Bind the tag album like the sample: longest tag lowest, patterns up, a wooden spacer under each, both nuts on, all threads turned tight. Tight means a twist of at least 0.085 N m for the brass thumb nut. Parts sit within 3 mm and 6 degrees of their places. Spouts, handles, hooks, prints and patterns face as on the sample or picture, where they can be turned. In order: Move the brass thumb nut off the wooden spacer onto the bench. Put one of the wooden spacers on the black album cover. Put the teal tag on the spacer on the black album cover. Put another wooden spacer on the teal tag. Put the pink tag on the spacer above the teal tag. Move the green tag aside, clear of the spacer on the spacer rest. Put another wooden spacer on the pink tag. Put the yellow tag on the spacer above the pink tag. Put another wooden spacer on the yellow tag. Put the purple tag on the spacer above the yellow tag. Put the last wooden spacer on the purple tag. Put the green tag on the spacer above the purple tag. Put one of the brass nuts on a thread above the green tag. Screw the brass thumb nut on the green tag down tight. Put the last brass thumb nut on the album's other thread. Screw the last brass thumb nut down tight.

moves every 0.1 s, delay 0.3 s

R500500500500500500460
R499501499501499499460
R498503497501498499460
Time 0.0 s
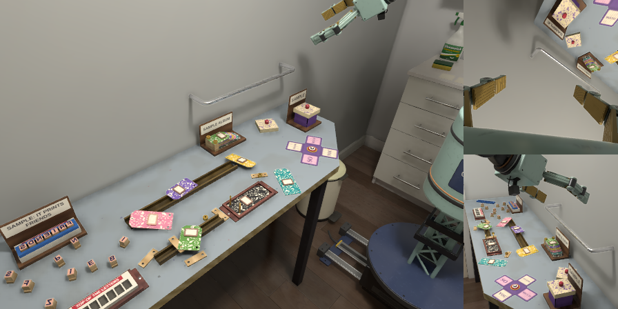C536 R581580551433560544462524411176e684425481

R496507493503495497500
R493511488506491494460
R490515484509488491460
R489517482509486491460
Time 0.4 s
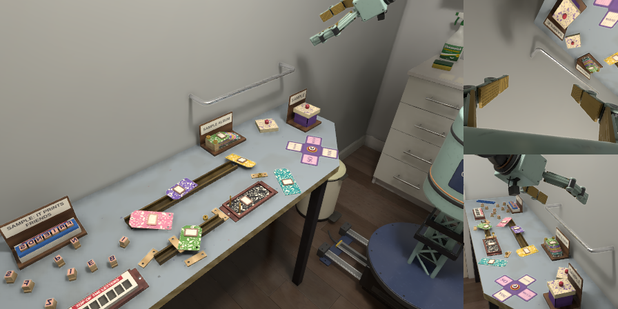C536 R581581550433560544464525410160e683426481

R489517481509486491460
R490517481509486491460
R489517480509485491460
R489518481509485492460
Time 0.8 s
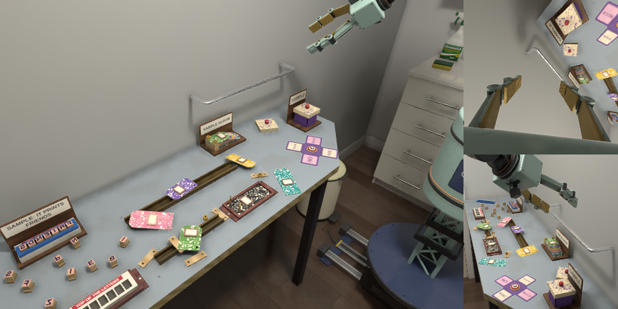C536 R577587544433563540484540410102e678427482

R489518482508485492460
R489517481509485492500
R490517482509484492500
R489518481509484493500
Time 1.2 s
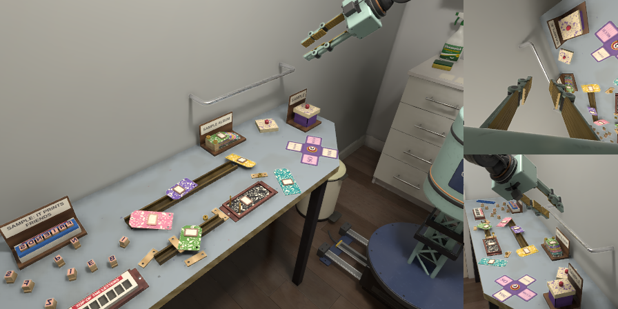C536 R572595536434567535509553416044e670429483

R489517482508485493500
R489517481509485493500
R489517481509484493500
R490518481509484493500
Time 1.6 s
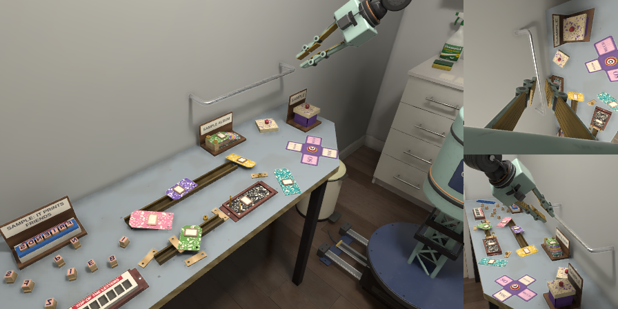C536 R567603527435570530536562430026e660433484

R490517481508484494500
R489517481508484494500
R489517482509484494500
R489517481509484494500
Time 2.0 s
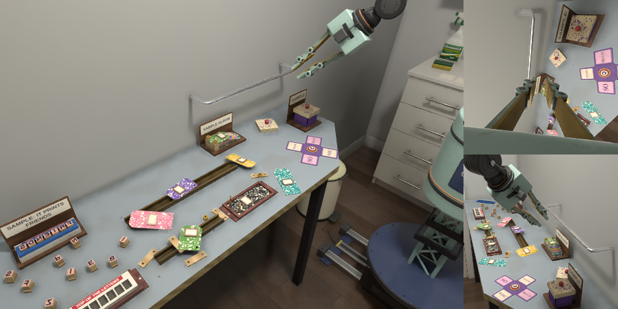C536 R563609520436573526554566447026e654436484

R490517481509484495500
R490518481509484495500
R489518481509484495500
R489517481509484495500
